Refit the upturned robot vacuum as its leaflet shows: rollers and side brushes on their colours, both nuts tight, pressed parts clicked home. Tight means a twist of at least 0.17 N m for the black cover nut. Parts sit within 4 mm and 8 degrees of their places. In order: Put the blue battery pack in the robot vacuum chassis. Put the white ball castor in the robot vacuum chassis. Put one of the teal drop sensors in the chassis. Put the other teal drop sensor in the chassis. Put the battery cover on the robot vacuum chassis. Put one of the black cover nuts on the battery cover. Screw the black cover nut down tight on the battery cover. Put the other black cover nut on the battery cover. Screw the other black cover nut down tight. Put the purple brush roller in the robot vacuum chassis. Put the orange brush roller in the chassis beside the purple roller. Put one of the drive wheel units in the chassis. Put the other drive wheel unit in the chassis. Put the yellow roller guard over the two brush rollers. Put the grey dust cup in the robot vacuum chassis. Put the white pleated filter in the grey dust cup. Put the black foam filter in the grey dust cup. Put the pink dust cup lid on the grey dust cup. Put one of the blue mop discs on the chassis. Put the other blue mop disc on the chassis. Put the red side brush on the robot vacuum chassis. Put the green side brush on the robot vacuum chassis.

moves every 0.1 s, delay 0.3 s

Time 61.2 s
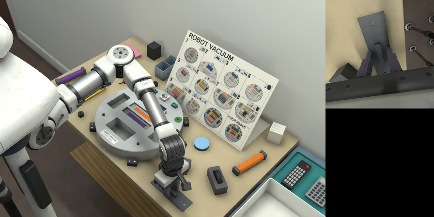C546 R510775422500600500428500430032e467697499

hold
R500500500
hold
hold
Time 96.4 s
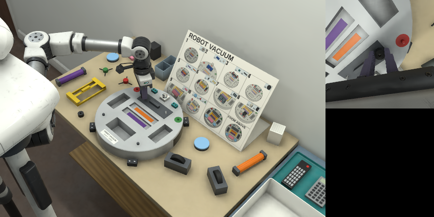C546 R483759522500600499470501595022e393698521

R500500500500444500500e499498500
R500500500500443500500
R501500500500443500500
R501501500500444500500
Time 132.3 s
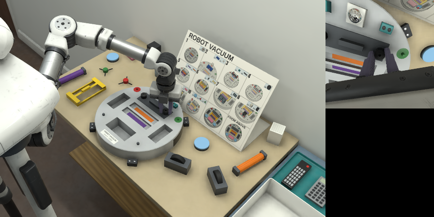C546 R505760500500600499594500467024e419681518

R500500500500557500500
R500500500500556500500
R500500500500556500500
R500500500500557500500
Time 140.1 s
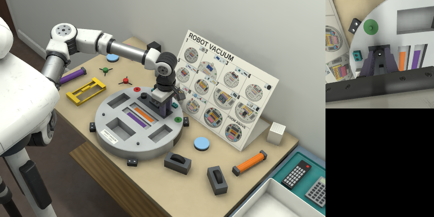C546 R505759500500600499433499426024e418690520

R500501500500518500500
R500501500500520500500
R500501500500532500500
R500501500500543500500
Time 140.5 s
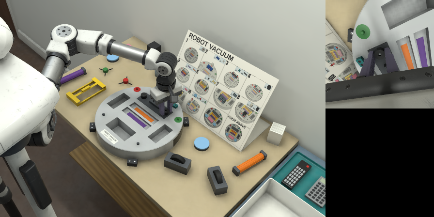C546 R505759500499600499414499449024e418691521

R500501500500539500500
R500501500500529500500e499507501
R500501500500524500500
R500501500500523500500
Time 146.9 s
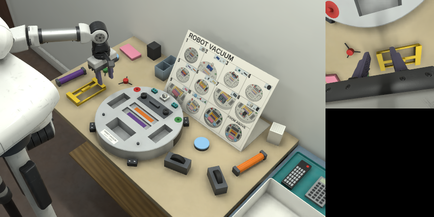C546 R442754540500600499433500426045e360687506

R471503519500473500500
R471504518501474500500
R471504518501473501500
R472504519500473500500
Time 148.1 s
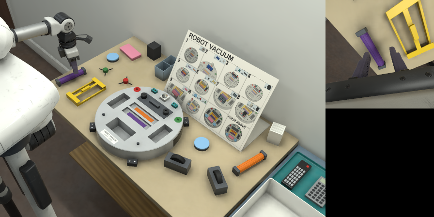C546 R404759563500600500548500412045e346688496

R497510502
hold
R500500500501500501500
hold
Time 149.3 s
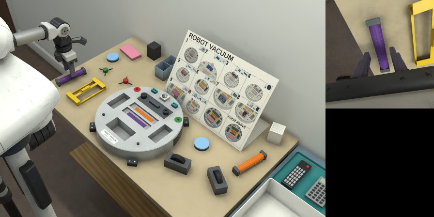C546 R399768566500600500563500423045e345692496

R500505500
hold
hold
hold
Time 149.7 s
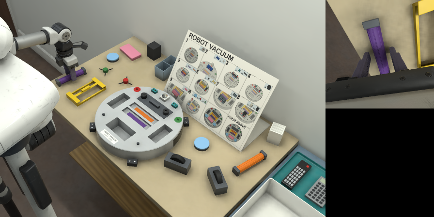C546 R400774566500600500563500422045e345694497

hold
hold
hold
R500498500
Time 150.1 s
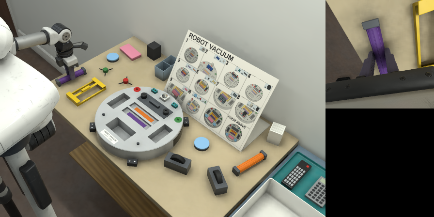C546 R400774566500600500563500422024e345695497

R501488499
R504477496500502500500
R513471487500507500500
R524472477500513500500
R531476470500517501500
R534482467500519501500
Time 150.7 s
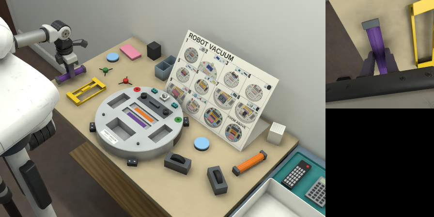C546 R400769565500600500562500421024e345692496

R536485466499520500500
R537486466499520500500
R537488465500520500500
R536489465500520500500
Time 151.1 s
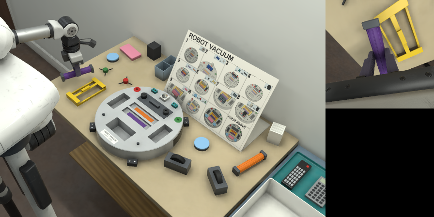C546 R413758554499600501542501409024e346685495

R536490464500521501500
R537492464499521501500
R538495464499520500500
R538496465500520500500
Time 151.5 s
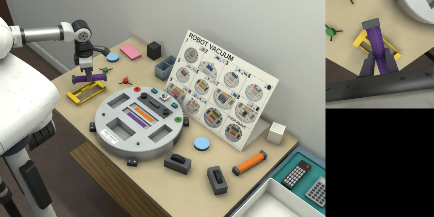C546 R429753539499600501513501401024e350681497

R537497465500521501500
R537498464500521501500
R537498464499520500500
R537498464499520500500
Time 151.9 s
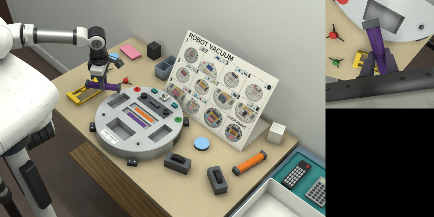C546 R445750524499600502482501402024e359679503

R537499465500521501500
R537500465500520501500
R532506470500517500500
R524513477499514500500
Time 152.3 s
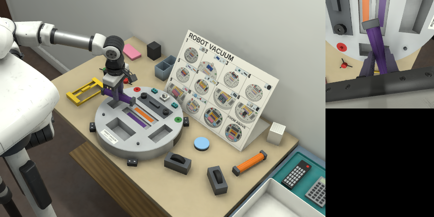C546 R461749508498600502453501412024e373678511

R514516486499508500500
R506515494500503500500
R501510498
hold
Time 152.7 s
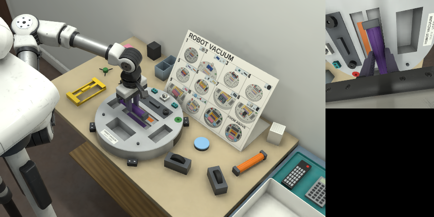C546 R475752496497600502431500428024e390679517

hold
hold
R500500500
R501502500
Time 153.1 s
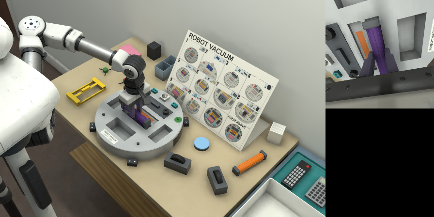C546 R476756494497600502429500429024e393681518

R501503500500501500500
R500504501
R500504501
R500503500
R501503499
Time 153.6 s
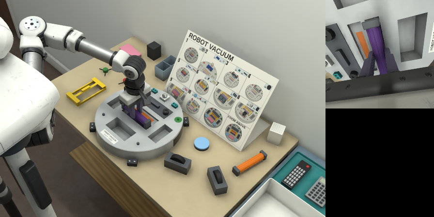C546 R477757494497600502429500430024e394681518

R501503498
R501503499
R501503499
R500504500499500499500
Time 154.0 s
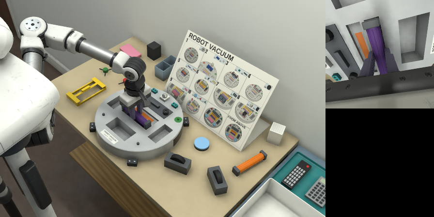C546 R477759494497600502429500430024e394682518

R499504501497500498500
R499504501497500498500
R500504501
R500503500
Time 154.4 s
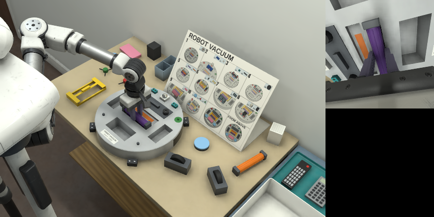C546 R477760494498600501429500430024e394683519

hold
hold
hold
R500500500500500500510
R500500500500500500505
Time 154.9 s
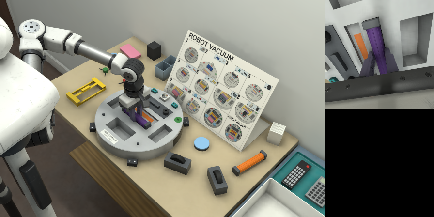C546 R477761494500600499429499430024e392685519

hold
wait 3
R500498500
R500487500
R503477499500499500503
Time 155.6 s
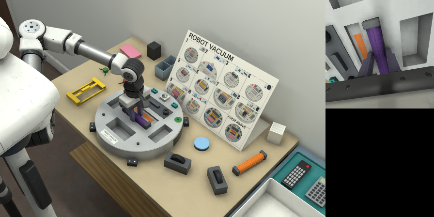C546 R477761494500600499429499430029e392685519

R517476492500493500500
R533481485500488500507
R544491481500484500500
R547499479500482500504
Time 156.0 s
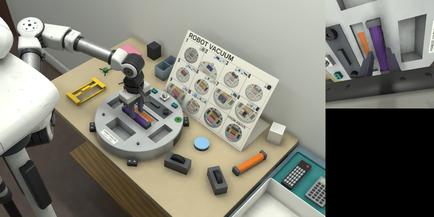C546 R478755494500600499430500428029e392682518

R548502478500481500500
R550502478500481499503
R550502478500481499500
R549503478501481499500
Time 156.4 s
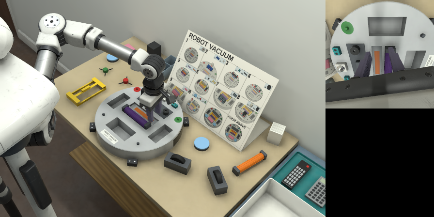C546 R497752486499600499450499414040e411679518

R549503479501481499500
R549503479500481499503
R549504478500481499500
R549505478500482499500
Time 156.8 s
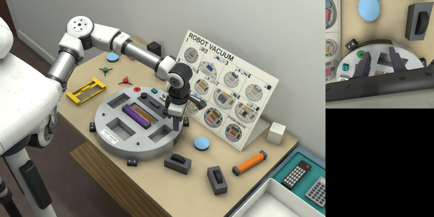C546 R518753477500600500476500403043e435679514

R549505478500482499500
R549505479500481499500
R549505479500481499500
R549506479500481499500
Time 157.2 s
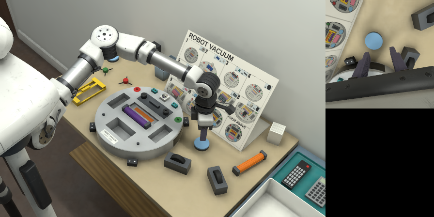C546 R540755468500600500504500400046e456681505

R549506479500482499500
R548506479500482499500
R544509482500483499500
R537511485500486499500
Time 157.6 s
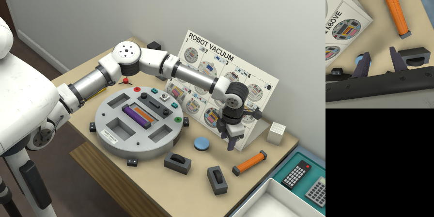C546 R561757458499600500533500405046e475686490

R523514491501492499500
R511515496501496499500
R505509500
R502504501
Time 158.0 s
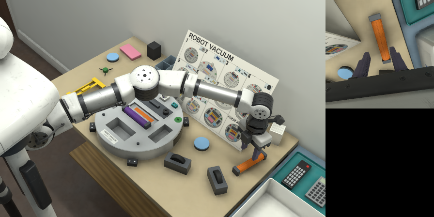C546 R579761451500600499553500415046e489694469

R500500501500500500500
hold
R500500500
R500501500
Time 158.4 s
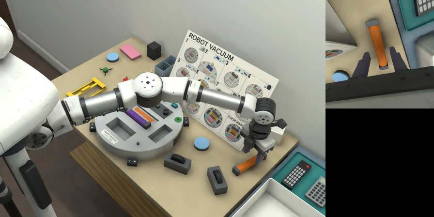C546 R580765451500600500555500417046e491697465

R499507500
R499513501
R499517501
R499518500
R500515500
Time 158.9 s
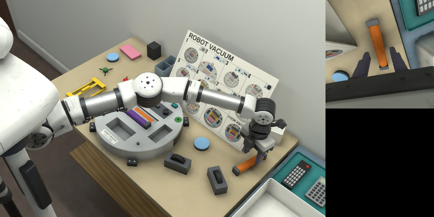C546 R580766451500600500555500417046e491698465

R500511500500500500468
hold
R500502500
hold
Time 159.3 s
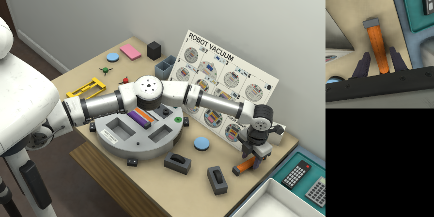C546 R580773451500600500555500417046e492701465

hold
hold
hold
hold
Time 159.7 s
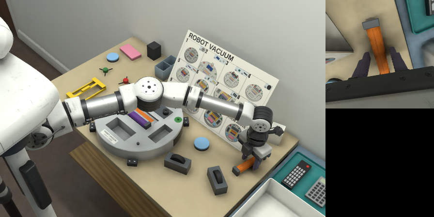C546 R580774451500600500555500417046e492702465

hold
hold
R500498500
R499487500500501500500
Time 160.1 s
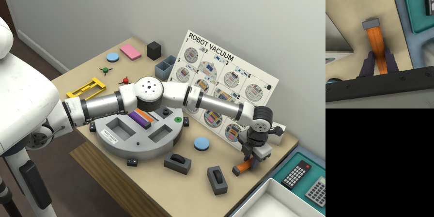C546 R580774451500600500555500417024e492702465

R496474501500502500500
R486462503500505500500
R475458505500509500500
R464463508500513500500
R457472512500516501500
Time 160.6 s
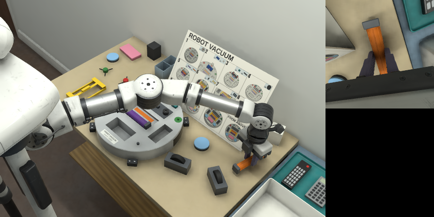C546 R579769451500600500554500416024e491699467

R453484519500518502500
R451493525500519502500
R451497529500520502500
R452498530500520502500
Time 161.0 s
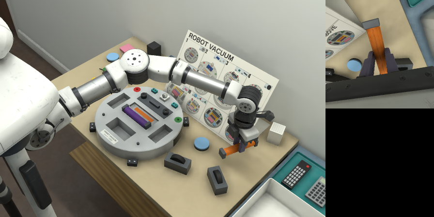C546 R565753454501600501538500407024e480686483

R452498529500520501500
R452498529500521501500
R452497530500521502500
R452498530500520502500
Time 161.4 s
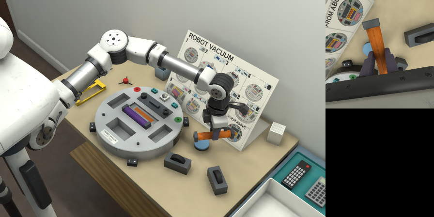C546 R544751465500600501510501400024e462680500

R452498529500520502500
R452498529500520502500
R453497529500520501500
R452497530500520501500
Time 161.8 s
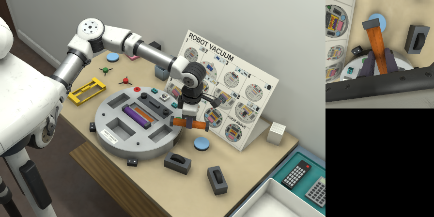C546 R524749477499600501480501402024e442678511

R452497530500520502500
R454499529500520502500
R460507524500517502500
R468516519500513501500
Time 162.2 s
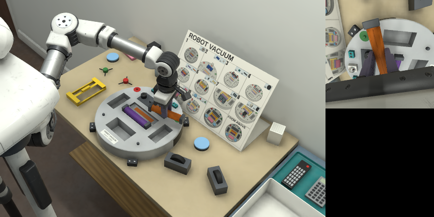C546 R503748489499600502451501413024e419677517

R482520511500508501500
R493518505
R498510502500501500500
hold
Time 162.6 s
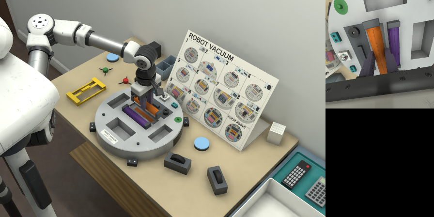C546 R485751500498600502431500428024e400680519

R500500500
hold
hold
hold
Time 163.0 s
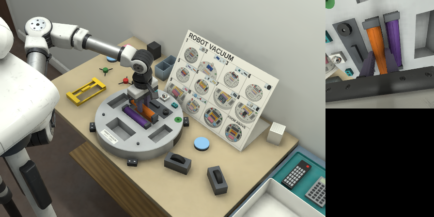C546 R483756501498600502429500430024e398683519

R500501500
R500503500
R501504500
R501504500499499500500
R500504500
